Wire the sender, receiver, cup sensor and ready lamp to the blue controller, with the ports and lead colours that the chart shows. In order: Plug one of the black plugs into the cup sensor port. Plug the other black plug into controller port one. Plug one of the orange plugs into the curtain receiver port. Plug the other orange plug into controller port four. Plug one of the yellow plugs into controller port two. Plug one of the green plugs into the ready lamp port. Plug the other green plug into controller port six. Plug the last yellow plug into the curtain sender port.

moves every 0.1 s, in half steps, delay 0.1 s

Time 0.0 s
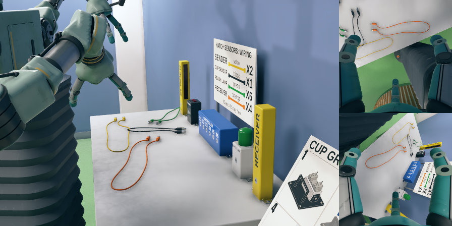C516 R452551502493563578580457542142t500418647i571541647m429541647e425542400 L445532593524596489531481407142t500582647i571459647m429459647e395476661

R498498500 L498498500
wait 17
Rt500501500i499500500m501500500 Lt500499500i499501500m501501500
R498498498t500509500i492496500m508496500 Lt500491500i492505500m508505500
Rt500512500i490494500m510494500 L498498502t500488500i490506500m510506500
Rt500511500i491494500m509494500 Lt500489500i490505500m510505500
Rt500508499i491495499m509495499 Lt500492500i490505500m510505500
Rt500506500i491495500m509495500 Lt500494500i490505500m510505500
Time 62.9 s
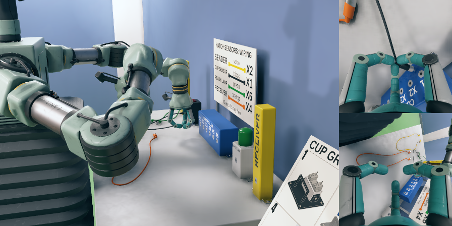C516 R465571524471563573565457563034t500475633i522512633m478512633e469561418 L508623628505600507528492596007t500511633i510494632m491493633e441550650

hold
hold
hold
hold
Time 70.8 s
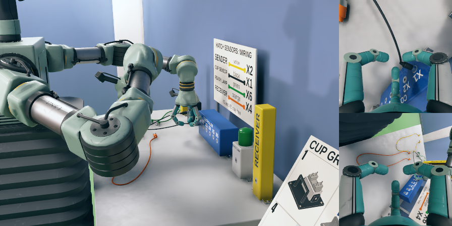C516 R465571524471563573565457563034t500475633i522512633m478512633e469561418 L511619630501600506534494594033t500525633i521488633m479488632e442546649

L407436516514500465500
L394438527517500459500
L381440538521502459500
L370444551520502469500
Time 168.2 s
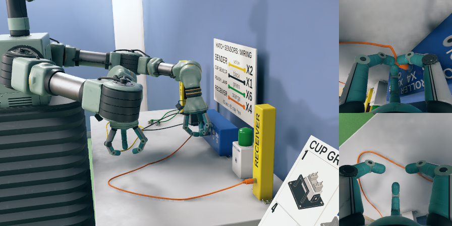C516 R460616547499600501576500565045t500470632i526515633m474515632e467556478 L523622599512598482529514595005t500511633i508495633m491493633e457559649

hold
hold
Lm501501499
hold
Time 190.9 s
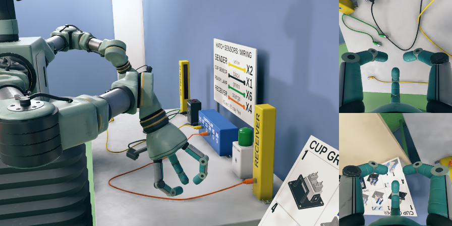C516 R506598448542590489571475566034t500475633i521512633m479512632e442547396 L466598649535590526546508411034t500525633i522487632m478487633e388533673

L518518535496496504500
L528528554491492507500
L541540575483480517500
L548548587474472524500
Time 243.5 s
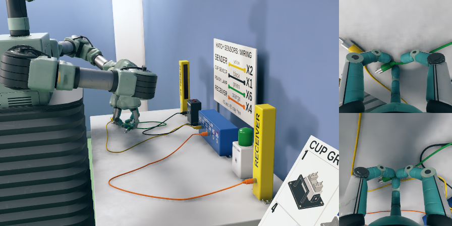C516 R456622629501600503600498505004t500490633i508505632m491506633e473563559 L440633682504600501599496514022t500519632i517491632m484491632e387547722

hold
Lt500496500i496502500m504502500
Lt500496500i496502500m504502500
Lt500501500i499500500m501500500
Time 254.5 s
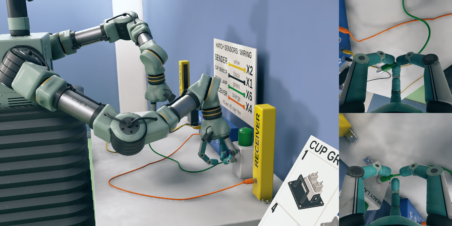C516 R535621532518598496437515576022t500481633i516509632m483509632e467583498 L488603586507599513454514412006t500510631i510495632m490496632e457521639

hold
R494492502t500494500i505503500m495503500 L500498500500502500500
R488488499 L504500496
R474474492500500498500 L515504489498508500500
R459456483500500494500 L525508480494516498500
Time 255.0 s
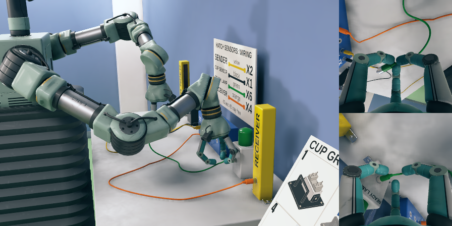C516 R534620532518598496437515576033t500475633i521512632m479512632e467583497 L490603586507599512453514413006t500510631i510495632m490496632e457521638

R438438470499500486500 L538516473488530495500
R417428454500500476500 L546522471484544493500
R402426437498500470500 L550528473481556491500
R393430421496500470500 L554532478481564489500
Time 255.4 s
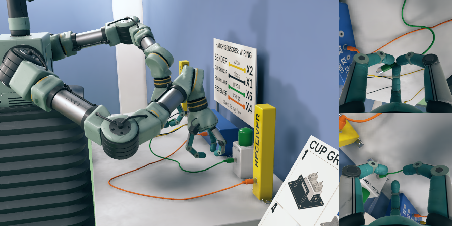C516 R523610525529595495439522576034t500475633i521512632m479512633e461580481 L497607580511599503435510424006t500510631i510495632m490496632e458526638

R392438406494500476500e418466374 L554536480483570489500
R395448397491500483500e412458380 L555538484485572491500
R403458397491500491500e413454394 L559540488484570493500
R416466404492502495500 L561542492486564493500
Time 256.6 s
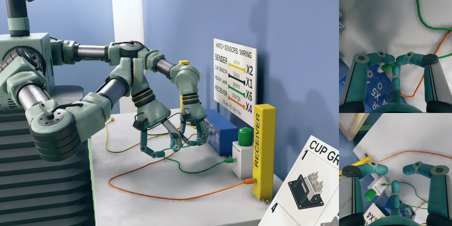C516 R497598498542590489444535575034t500475633i521512632m479512633e435566450 L520623576512597478402508481006t500510631i510495632m490496632e460548633

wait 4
R498498502
hold
hold
hold
L502498504500500502500
L510498505500502504500
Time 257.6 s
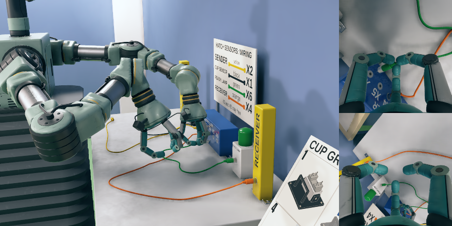C516 R497598498542590489444535575034t500475633i521512632m479512633e435566450 L520623576512597478402508481006t500510631i510495632m490496632e460548633

L514498505498502506500
L516496505498502506500
L514496507
L512496505
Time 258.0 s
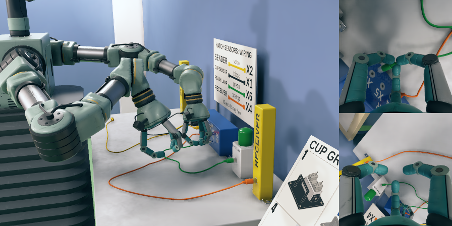C516 R497598498542590489444535575034t500475633i521512632m479512633e435566450 L522623576508597477402504482006t500510631i510495632m490496632e459550627

L510496507
L508496505500502498500
L504496504502500494500
L502496504503500490500
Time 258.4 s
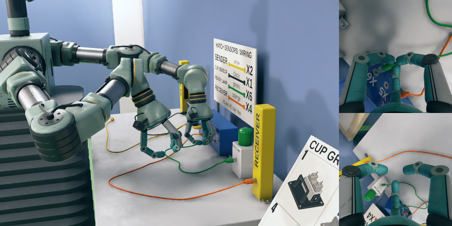C516 R497598498542590489444535575034t500475633i521512632m479512633e435566450 L525623577508597477402504483006t500510631i510495632m490496632e459551624

L502496504503500486500
L504494506503500482500
L508494507503500482500i497500499
L514494507503500484500t500499500
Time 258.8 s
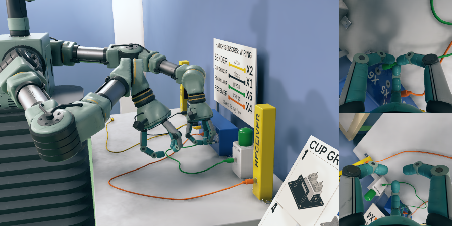C516 R497598498542590489444535575034t500475633i521512632m479512633e435566450 L526623577515597479402512483006t500511631i511496632m490497632e459549629

L522496507
L529496510
L527496510
hold
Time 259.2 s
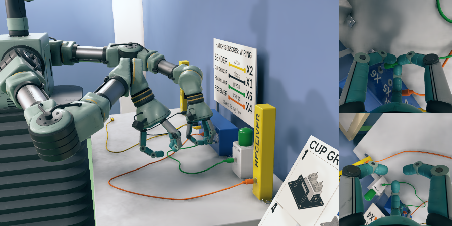C516 R496598498542590489444536575034t500475633i521512632m479512633e435566450 L527622577519596480403516483006t500513632i511500631m490501631e459550627

L511498513
L501500512t500495498i496496499m504494499
L493500512
L485498507
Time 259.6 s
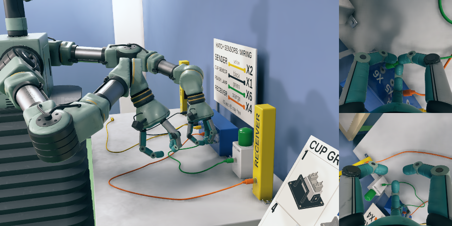C516 R497598498542590489444535575034t500475633i521512632m479512633e435566450 L527622577520596480403517483007t500513632i510500631m490502630e459549628

Li496497499m505496499
L492496503
hold
Li497498500m504498500
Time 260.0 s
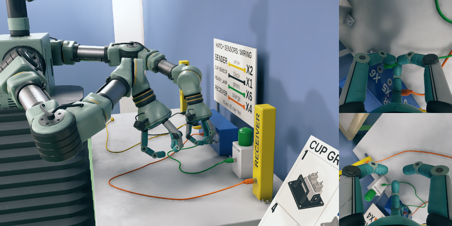C516 R497598498542590489443535575034t500475633i521512632m479512633e435566450 L526623577521596480403517483005t500511632i510498631m490499631e460548631

L496496504m504498500
Lt500499499m503498500
Lm503498500
Lt500500501i499498500m502497500
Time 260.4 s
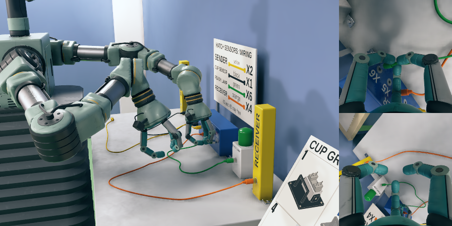C516 R497598498542590489444535575034t500475633i521512632m479512633e435566450 L526622577521596480403517483005t500511632i510497632m490498632e460548631

hold
L494496502
L488496499t500500499m502498500
L480496499
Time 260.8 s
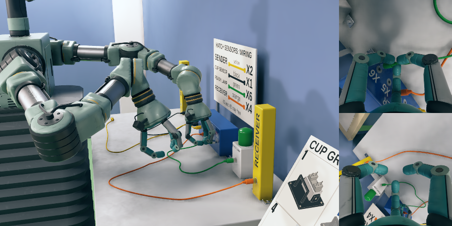C516 R497598498542590489444535575034t500475633i521512632m479512633e435566450 L526622577521596480403517483006t500511633i511496632m489497632e460548632

L472498496
L468498496t500499500
L466498494t500499500i497501499m503500499
L472496496
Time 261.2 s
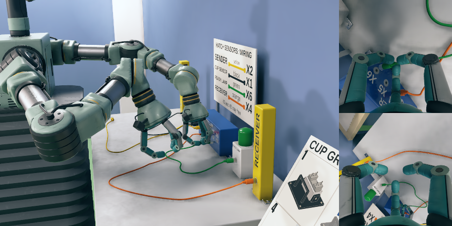C516 R497598498542590489444535575034t500475633i521512632m479512633e435566450 L522623576521596480403517483007t500511632i511495633m490496633e460546635

L478496497
hold
Li498500499
hold
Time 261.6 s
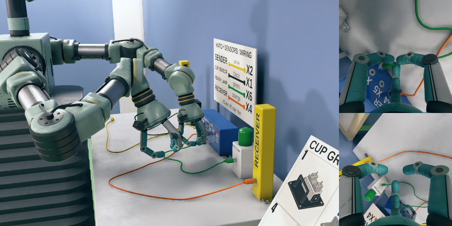C516 R497598498542590489444535575034t500475633i521512632m479512633e435566450 L519622576521596480403517483006t500511632i511495633m490495633e460545636

L496498502m502500499
hold
hold
L500498504502496494500
L506498504503494490500
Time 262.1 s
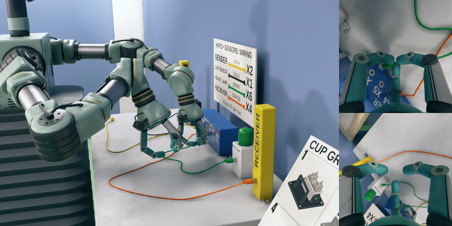C516 R497598498542590489444535575034t500475633i521512632m479512633e435566450 L519623576521596480403517483007t500511632i511495633m490495633e460545636

L510500507503492486500
L510500507503492484500
L512498507
L512498505
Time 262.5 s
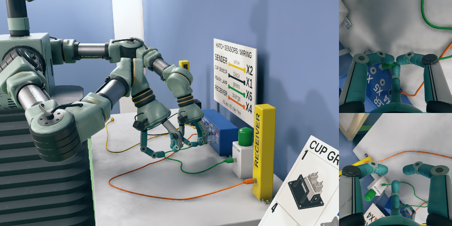C516 R497598498542590489444535575034t500475633i521512632m479512633e435566450 L521623577528594483405525479007t500511632i511495633m490495633e459545637

L514496505
L512498505
L510496505
L508496503
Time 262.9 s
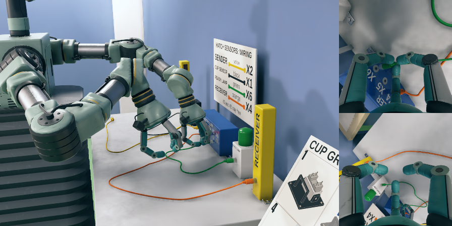C516 R497598498542590489444535575034t500475633i521512632m479512633e435566450 L524623577530594483406526479007t500511632i511495633m490495633e460545636

L506496502
L508496503500500498500
L510496505
L516496507
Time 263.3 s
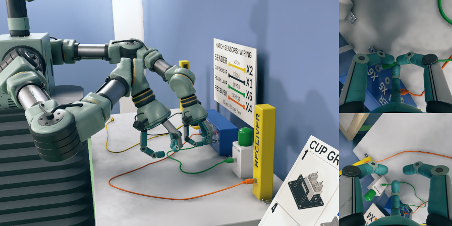C516 R497598498542590489444535575034t500475633i521512632m479512633e435566450 L526623577530594483406526479007t500511632i511495633m490496633e460546634

L523496510
L527496510
L525496510
Li498497500
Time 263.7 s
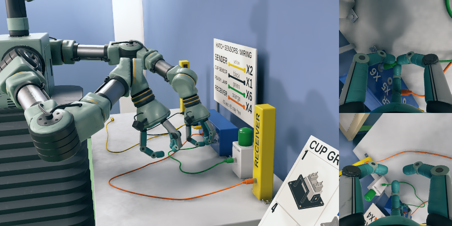C516 R496598498542590489444536575034t500475633i521512632m479512633e435566450 L528623577530594483406526479006t500512633i511498632m490499632e459548632

L507494511
L497494510
L487494507i498497500m503495500
L482496505
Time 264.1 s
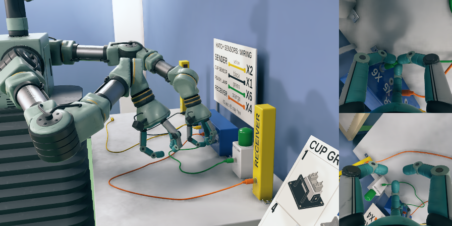C516 R497598498542590489444535575034t500475633i521512632m479512633e435566450 L528623577530594483406526479007t500512633i511498632m490500632e460547633

L484494501
L488494501i498498500m502497500
hold
hold
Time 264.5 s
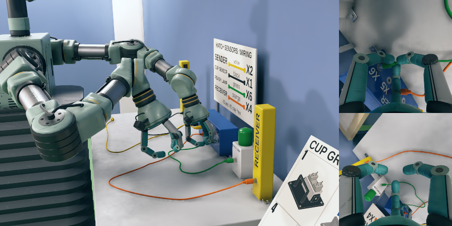C516 R497598498542590489443535574034t500475633i521512632m479512633e435566450 L527623578531594483406527479007t500511633i511495633m490496633e460546635

hold
Lt500501500m501499499
L498498502500500498500
L504496504501500492500
L514494505503500490500
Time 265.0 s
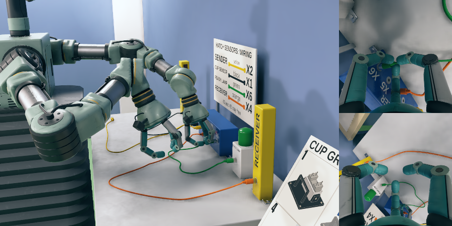C516 R497598498542590489444535575034t500475633i521512632m479512633e435566450 L527623578531594483406527479008t500511632i511494633m489495633e460546635

L525494510
L530494508500500494500i498500499m502498500
Lt500499500i498498499
L515494509m501495502
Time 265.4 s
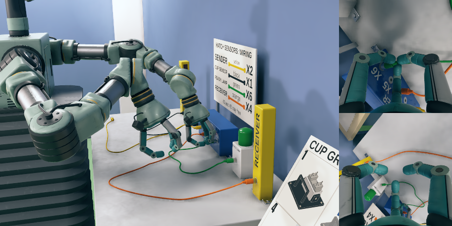C516 R496598498542590489444536575034t500475633i521512632m479512633e435566450 L529623578534593484407531479007t500513633i511498632m490499631e459547633

L498496504
L488494503t500497500i498495501m501494502
L480494501m501493502
L478494500t500497499i497495500m502493501
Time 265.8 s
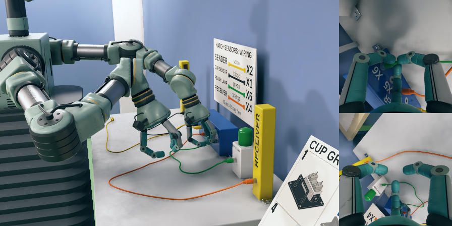C516 R497598498542590489444535575034t500475633i521512632m479512633e435566450 L528623578535592484407532479007t500512633i511496632m489497632e460546635

Lm503494501
L488496499t500500499i497498499
Lt500501500
Li497501498m503499498
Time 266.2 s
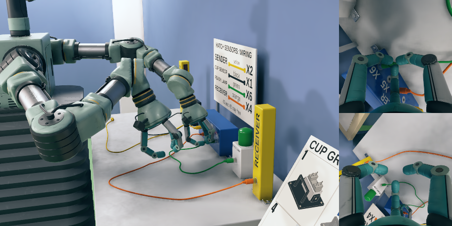C516 R497598498542590489444535575034t500475633i521512632m479512633e435566450 L527622578535592484408532479009t500510632i510491634m490491634e460545636

Li497502498m503501498
Lt500501500i497503498
Lm504502497
L494496500i497504498m504503497
hold
Li497504498m504504497
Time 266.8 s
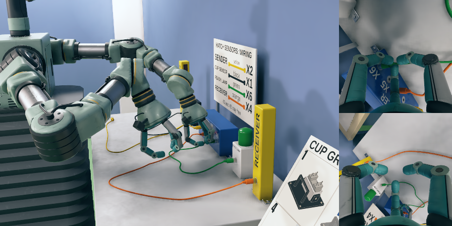C516 R497598498542590489444535575034t500475633i521512632m479512633e435566450 L527623578535592484408532479009t500511632i509493633m489491634e460545636

Lm504504496
Lm505505496
hold
L494496500i498502498m505505496
Lt500504500i502500498m501503496
Lt500508500i506497498m497500496
L492496499i507496498m495500496
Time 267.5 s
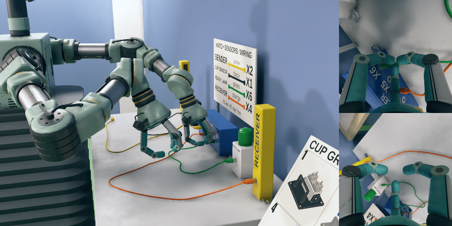C516 R497598498542590489444535575034t500475633i521512632m479512633e435566450 L527622578535592484408532479009t500513632i510495632m489493633e460545636

Li506496500m495499497
Li503498502m496499499
Li501499502m498498502
Lm499499503
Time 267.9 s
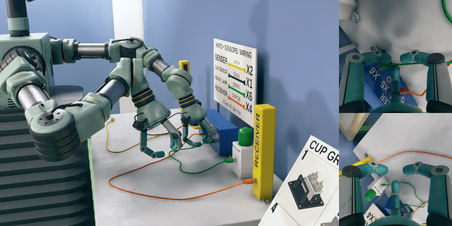C516 R497598498542590489444535575034t500475633i521512632m479512633e435566450 L526622577535592484408532479021t500519632i517491632m484492629e460545636

hold
hold
Lm500500501
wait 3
L490490503t500499500i498501499m502501499
L481480509t500497498i495502497m505503497
L462460523t500499500i499501500m502501499
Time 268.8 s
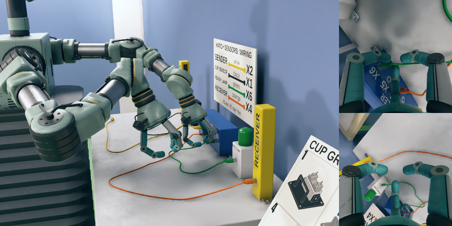C516 R497598498542590489444535575034t500475633i521512632m479512633e435566450 L526622577535592484407532479021t500519632i516491632m484491632e460544637

L445444546502498500500i501499501m499499501
L430438583504498498500i502499502
L424440617507496492500
L428450643509496487500
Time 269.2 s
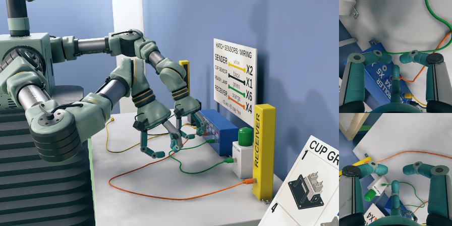C516 R497598498542590489444535575034t500475633i521512632m479512633e435566450 L518614586536592486408533479020t500518632i515491632m485491633e457532651

L435462658511496481500
L445474667515494483500
L450482669517494487500
L458486670516494497500
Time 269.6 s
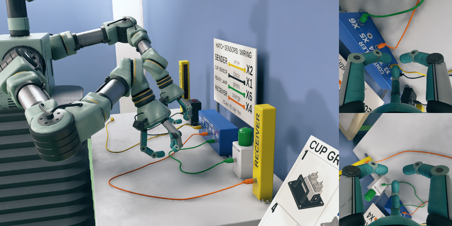C516 R497598498542590489444535575034t500475633i521512632m479512633e435566450 L508608612546589493412543479020t500518632i516491633m484491633e447523673

L464492670515496509500
L472496671512496525500
L478500669509496539500
L487506665505498544500
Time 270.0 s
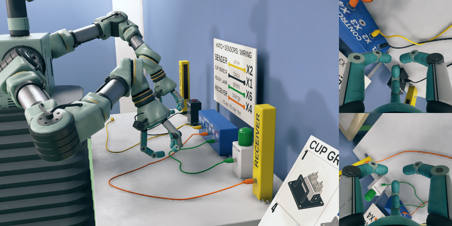C516 R497598498542590489444535575034t500475633i521512632m479512633e435566450 L503607640541591501410540480020t500518632i516491633m484491633e437519688

L497512660501498544500
L508522643500500534500
L518528621500500522500
L520528584
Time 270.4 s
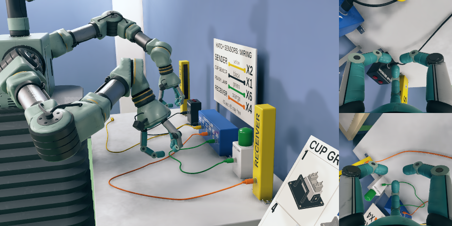C516 R497598498542590489444535575034t500475633i521512632m479512633e435566449 L503610666518598503404519480020t500518632i516491633m484491633e434523693

L519520549
L511510521
hold
L498498502500500500500
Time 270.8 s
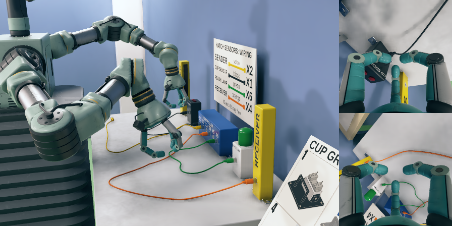C516 R497598499542590489444535575034t500475633i521512632m479512633e435566449 L506613675515599503403516480020t500518632i516491633m484491633e435526693

L498498500
hold
hold
L498510500
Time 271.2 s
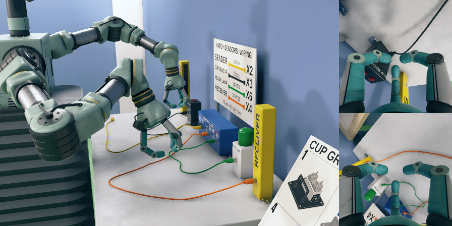C516 R497598498542590489444535575034t500475633i521512632m479512633e435566449 L506614675515599503403516480020t500518632i516491633m484491633e435526693

L500524502
L500536502
L502540502
L500534500
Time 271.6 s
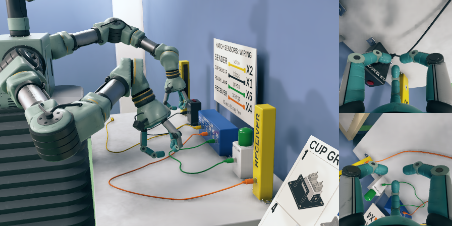C516 R497598498542590489444535575034t500475633i521512632m479512633e435566449 L506617675515599503403515480020t500518632i516491633m484491633e436529692

L500528500
L498518500
L498510500
hold
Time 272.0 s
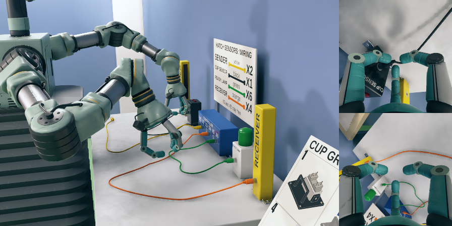C516 R497598498542590489444535575034t500475633i521512632m479512633e435566449 L507622675515599503403516480020t500518632i516491633m484491633e437532692

L498502500
hold
Lt500495500i496502500m505503500
hold
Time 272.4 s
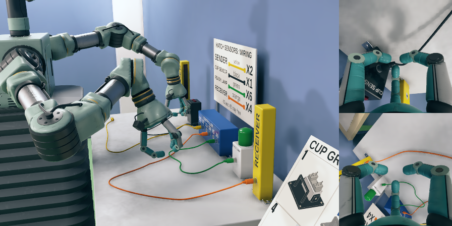C516 R497598498542590489444535575034t500475633i521512632m479512633e435566449 L507623675515599503403516480020t500518632i516491633m484491633e437533692

L496496502t500495500i495503500
Lt500501500i499501499m501501499
Lt500497498i495503496m505503496
Lt500494496i491505493m510505493
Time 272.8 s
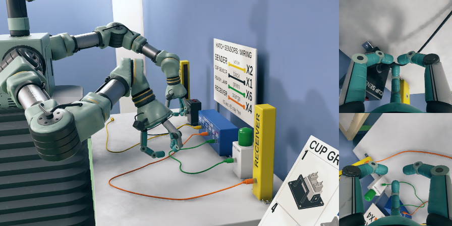C516 R497598498542590489444535575034t500475633i521512632m479512633e435566449 L507623675515599503403516480011t500514632i512494633m488494633e437533692

Lt500490494i487507491m513507490
Lt500493496m511506492
L496498500t500497499i492503496m507504496
hold
